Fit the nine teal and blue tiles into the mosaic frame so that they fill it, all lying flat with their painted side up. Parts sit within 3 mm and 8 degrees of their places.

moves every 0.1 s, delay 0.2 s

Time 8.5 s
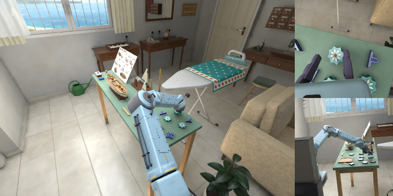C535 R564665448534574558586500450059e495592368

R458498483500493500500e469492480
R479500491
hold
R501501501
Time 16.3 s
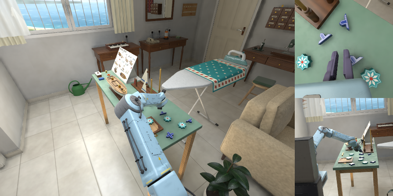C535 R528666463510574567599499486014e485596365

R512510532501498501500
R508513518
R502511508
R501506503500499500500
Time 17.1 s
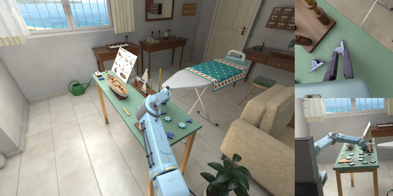C535 R536671483507573568599500490014e504612375

R500512499500501500500
R500514499
R500510500
R500506500
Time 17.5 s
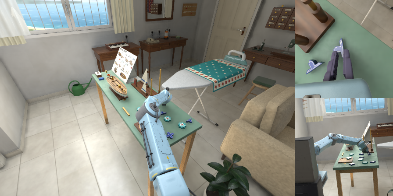C535 R536674482508573568599500489014e504613375

hold
hold
R500499500500500500494
hold
hold
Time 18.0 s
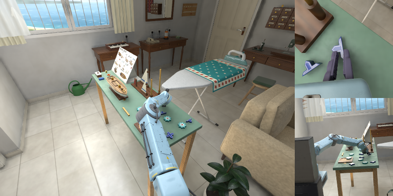C535 R535676482507573568599500489014e504615376

hold
R500500500500500500497
hold
R500499500
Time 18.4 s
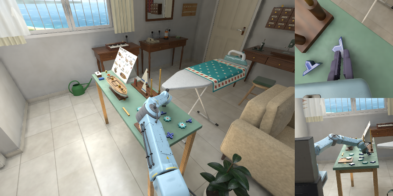C535 R535676482507573568599500489008e504615375

R500493500
R500484498500499500500
R497476490500495500500
R493473480500490500500e488463491
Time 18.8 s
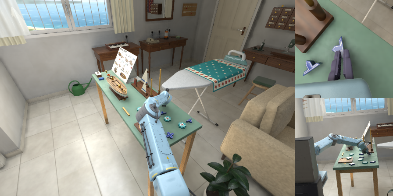C535 R536675482507573568599500489007e504614375

R488478468500487501500e484458487
R486486459500486501500
R484492452500484500500
R484495449500483500500
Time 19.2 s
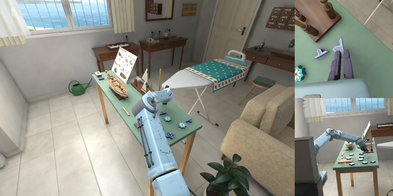C535 R533665474499573568600500502007e499600372

R484498448499484500500
R484500447499484500500
R483501447500484500500
R484502448500484500500e493481486
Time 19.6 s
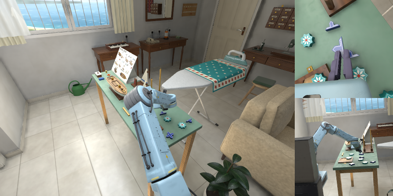C535 R526663452482573566597500526007e494583364

R485506454499485500500
R488510461499487500500
R493514475499491501500
R497517490
